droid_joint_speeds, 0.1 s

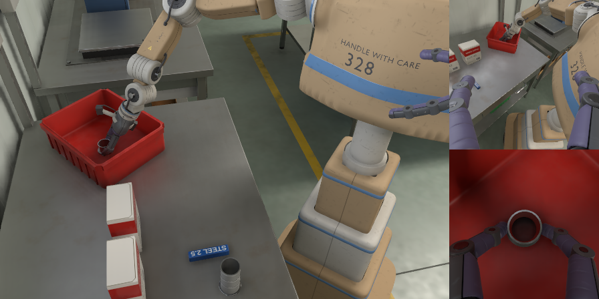R joints 62 74 -105 73 -25 -24 -130, 364 -701 22, 34 -46 -82, -80 -60 0, 38, tips 0 -28 146, 0 27 147. L joints 114 56 -86 121 -27 41 -154, 298 69 494, -12 -90 -42, -97 2 25, 126, tips 0 75 146, 0 -74 147. Torso joints 619. Camera 939 106 860, -62 -40 -68, -54 84 0

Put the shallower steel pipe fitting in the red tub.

[0.00, 0.00, 0.00, 0.00, 0.00, 0.00, 0.00, 0.56, 0.000, 0.000, 0.000, 0.000, -0.019, 0.000, 0.00, 0.00, 0.00, 0.00, 0.00, 0.00, 0.00, 0.00, 0.000, 0.000, 0.000, 0.000, 0.000, 0.000, 0.000]
